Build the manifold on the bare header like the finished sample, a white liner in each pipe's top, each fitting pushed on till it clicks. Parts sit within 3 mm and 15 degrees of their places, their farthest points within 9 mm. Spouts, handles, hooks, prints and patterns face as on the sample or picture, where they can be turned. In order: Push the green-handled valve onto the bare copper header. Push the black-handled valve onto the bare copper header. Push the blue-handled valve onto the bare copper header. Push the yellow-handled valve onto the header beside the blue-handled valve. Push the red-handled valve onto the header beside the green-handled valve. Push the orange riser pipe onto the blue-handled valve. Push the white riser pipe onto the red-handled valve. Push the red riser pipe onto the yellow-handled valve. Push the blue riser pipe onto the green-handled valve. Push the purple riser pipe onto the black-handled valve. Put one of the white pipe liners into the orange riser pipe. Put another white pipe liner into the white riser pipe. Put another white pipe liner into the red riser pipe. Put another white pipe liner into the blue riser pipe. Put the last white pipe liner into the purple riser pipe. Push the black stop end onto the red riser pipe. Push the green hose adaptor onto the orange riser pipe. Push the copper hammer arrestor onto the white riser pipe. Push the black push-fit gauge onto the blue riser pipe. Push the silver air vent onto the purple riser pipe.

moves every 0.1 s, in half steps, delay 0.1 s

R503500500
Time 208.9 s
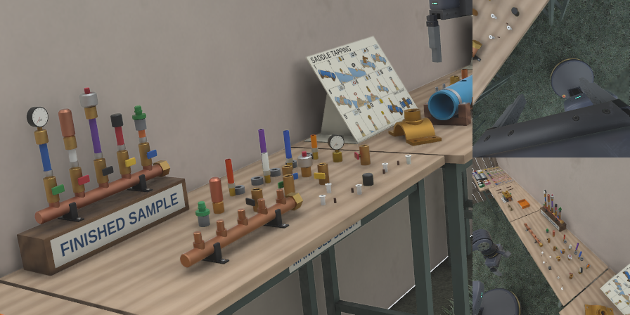C514 R611560654500600500593500536110e674479602

B503501501
B509504504
B518508508
B528512512
R498500503 B536516515
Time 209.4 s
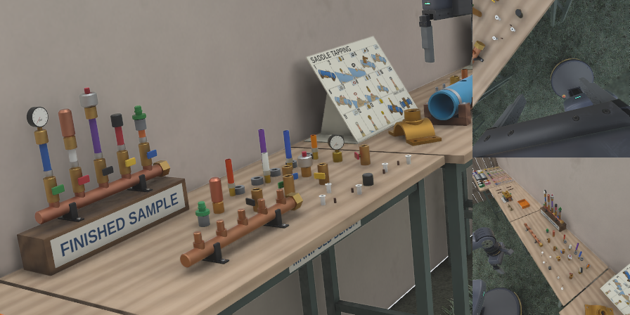C514 R606560656500600501593500538110e670479604

B543519519
B549521521
B554524523
B558526525
B561527526
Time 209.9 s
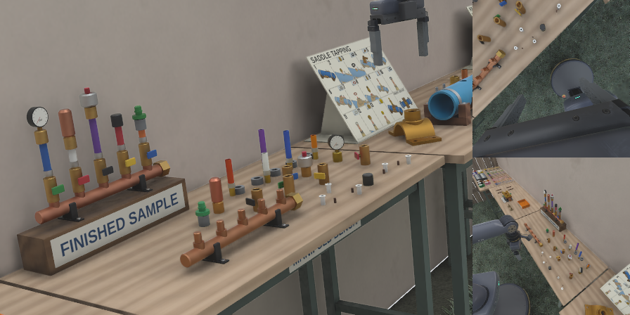C514 R580560669500600500589500545110e649479621

B562528527
B561528527
B558526526
B557525524
B551523522
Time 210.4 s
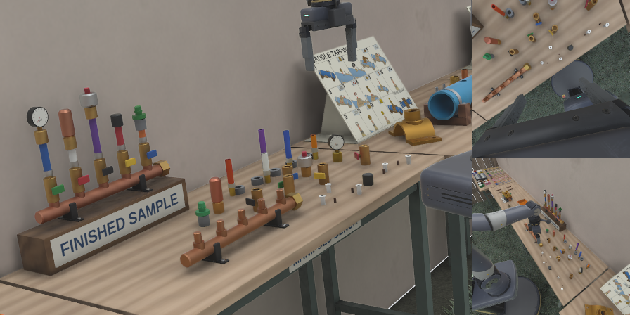C514 R544560683500600500584500554110e618479642

B546521520
B540517517
B532514514
B524510511
B514506506
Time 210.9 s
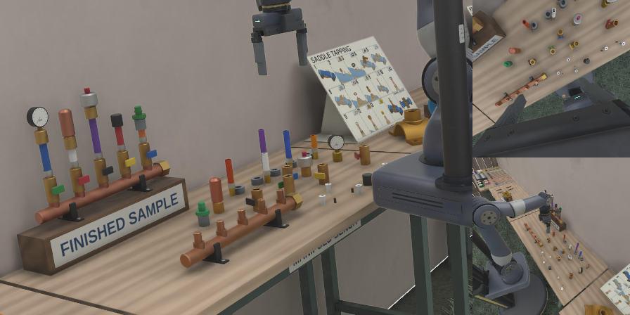C514 R519560690500600500580500560110e593479656

hold
hold
hold
hold
hold
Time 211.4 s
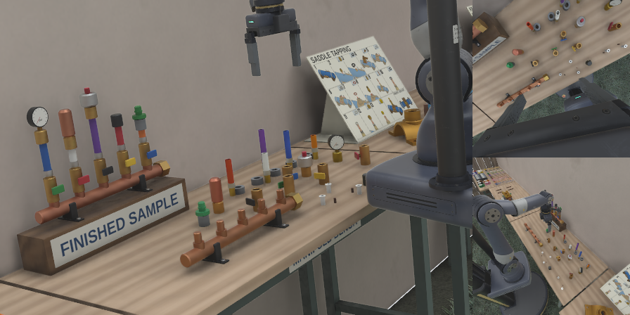C514 R517560690500600500580500560110e591479656

R502506506500484500460
R503516513500466500460
R502540519500444500460
R501560520500424500460
R502564519500418500460
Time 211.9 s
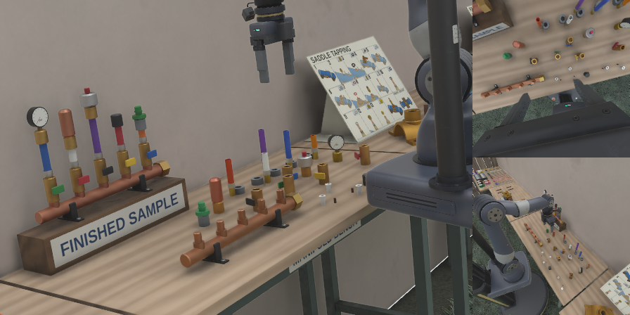C514 R517566693500600500557500583086e589479658

R503562516500414500467
R503556516500412500500
R501552514500414500500
R503550513500414500500
R503550513500414500500
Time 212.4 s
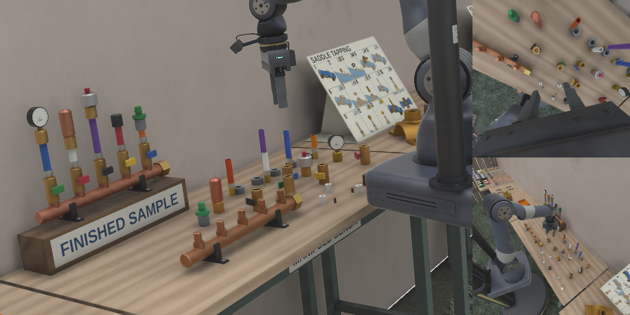C514 R517583697500600500478500598048e581481662

R503550513500414500500
R501548514500414503500
R501550514500412503500
R503550513500414500500
R503550513502412499500
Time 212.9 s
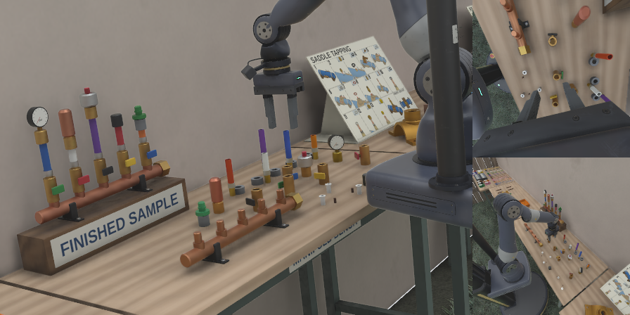C514 R517597701500600500414500550048e574484668

R501552514500414500500
R501556514500414500500
R503560516501414502500
R503564513501416502500
R502564512500424500500
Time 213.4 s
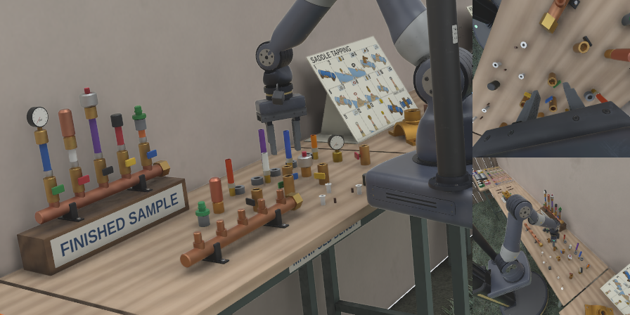C514 R518613705500600501404500471048e564489675

R502554509500444500500
R502538506500466500500
R504518502500484500500
hold
hold
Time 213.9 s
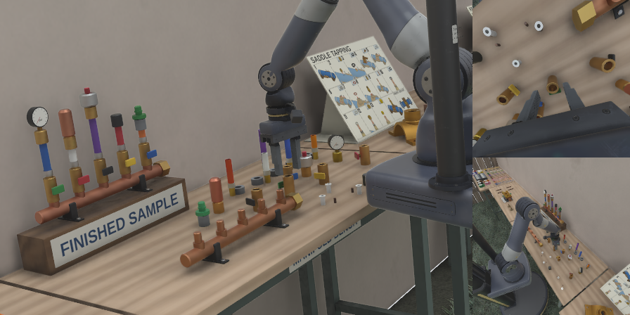C514 R518623707500600500422501438048e557495680

R500498500
hold
hold
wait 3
R504498499
hold
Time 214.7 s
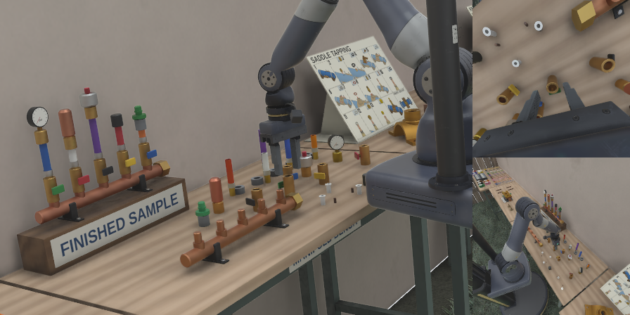C514 R517623707500600500422501438048e557495680

R503498500
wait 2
R500508500
R499518498500500503500
R499526498
R500528500
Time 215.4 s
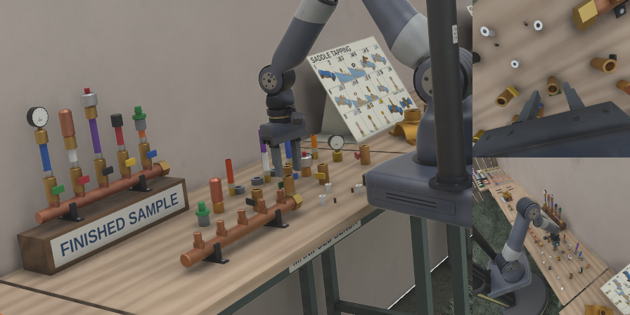C514 R517625707500600500422500438048e556496681

R500530500
R502528499
R502520499
R502512499
R503506500
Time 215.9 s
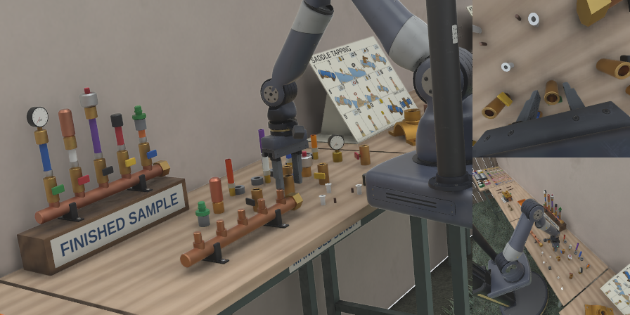C514 R517633706499600500422500438048e551501684

hold
hold
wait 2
R500498500500500500460
R500498500500500500460
R502498499500500500460
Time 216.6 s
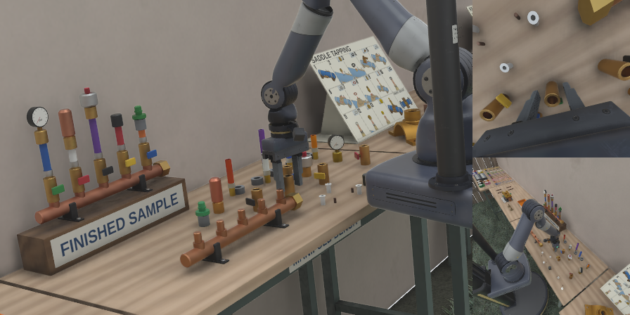C514 R517634706499600500422500438045e551501684

R503500500500500500464
hold
hold
R502486499500502500500
R500462497500506500500
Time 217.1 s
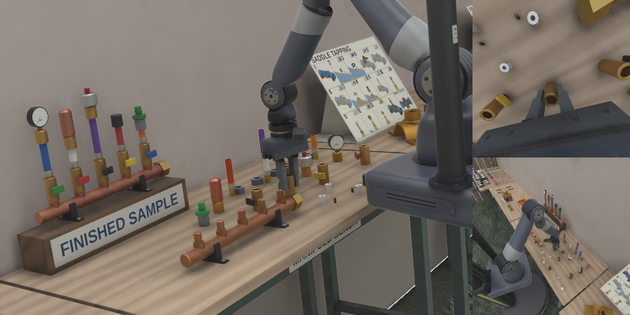C514 R517634706499600500422500438025e551501684

R493440482500520500500
R480426457500538500500
R468430433500554500500
R460444417500564500500
R456460409500572500500
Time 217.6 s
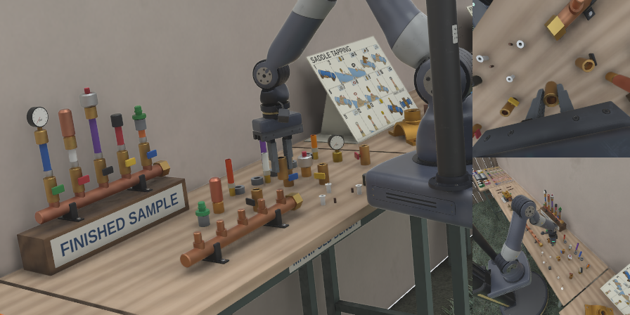C514 R513619698499600501408500461025e558493674

R454472406498578501500
R454480406498582501500
R454484403498586501500
R454488406498588501500
R456488409498588501500
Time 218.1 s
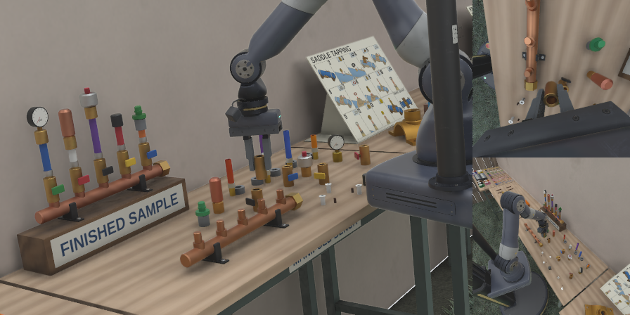C514 R500611672500600501406499533025e556491660

R458488411498588501500
R458488411498586501500
R456488409499588498500
R454486406500588500500
R454486406498584501500
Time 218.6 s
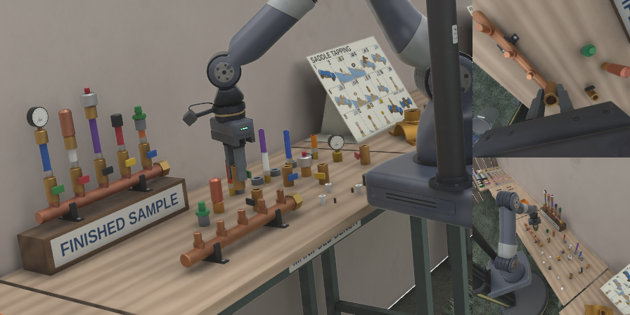C514 R487608647500600501461499592025e550494649

R455488405498582501500
R453488402498580501500
R453490402498574501500
R456498409498564501500
R462514422500550500500
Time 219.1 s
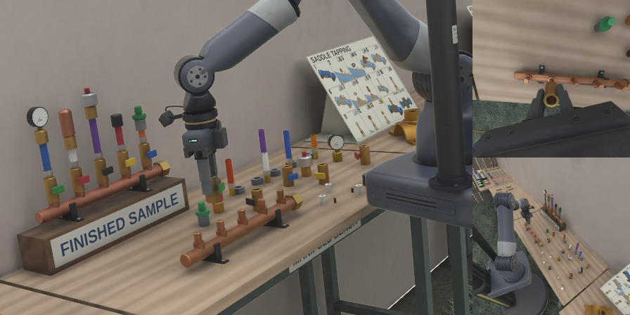C514 R473605620500600500535500594025e543502636

R473524445500536500500
R487530472498522501500
R498522491498510501500
R500510500
R501500502
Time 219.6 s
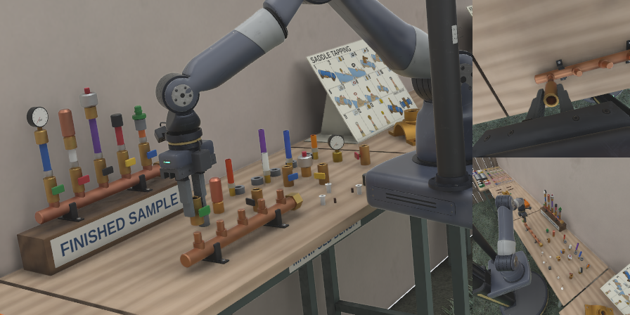C514 R467611607500600500561500579025e536510629

hold
hold
hold
R498504504
R497512505501502502500
R497516505
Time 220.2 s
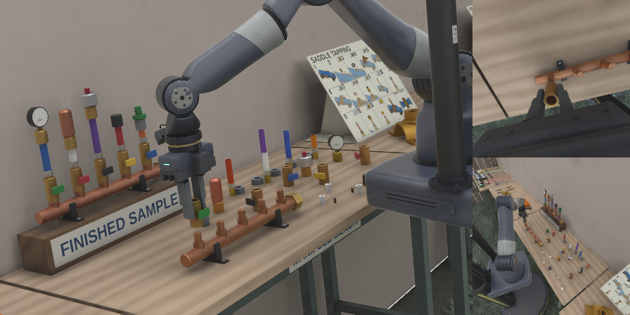C514 R466612608500600500561500579025e536511629

R500514503
R500512503
R501510502
R503510503
R503514503
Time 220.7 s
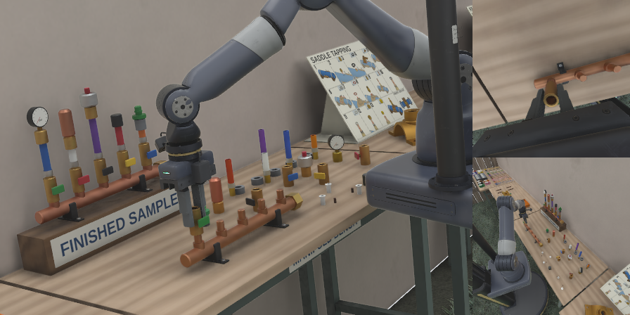C514 R466616608500600501562500579025e534513629

R501516502
R501520502500500500500
R501522502
R503516503
R503518503
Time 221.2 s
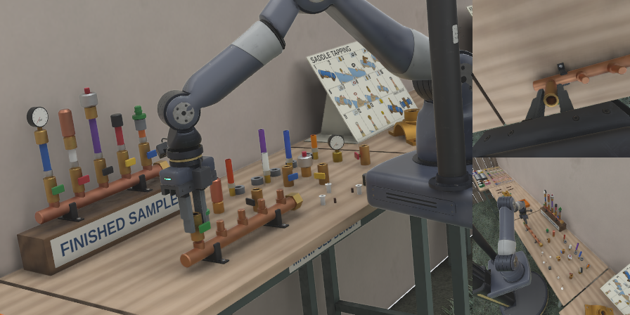C514 R466619608499600500562500579025e533514629

R503522503
R503524503
R503528503
R503530503
R503534503
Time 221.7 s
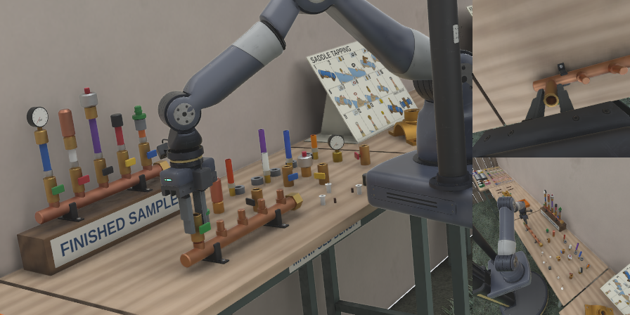C514 R466620608499600500562500579025e533514629

R501498502
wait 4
R501498502500500500522
R500500500
hold
hold
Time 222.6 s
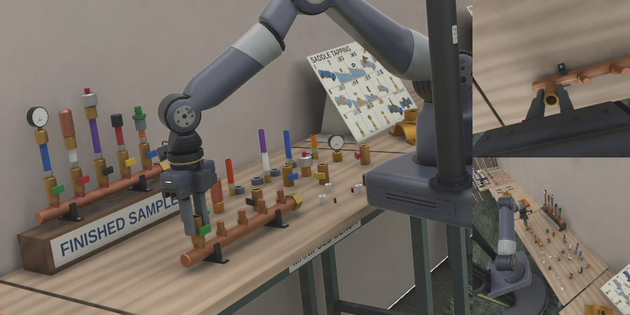C514 R466620608499600500562500579025e533514629

hold
hold
hold
R501484502
R501460502
